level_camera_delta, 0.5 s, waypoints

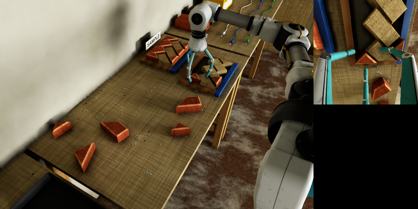R 184 725 979, 3 100 -3, 46 -4 -89, 85, tips 0 -45 199, 49 28 198, -39 23 199. Base. Camera 774, 0 69 73, 100 0 0

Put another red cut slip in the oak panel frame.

R495471470500492501494t500500500i491496501m499501500 B500500500
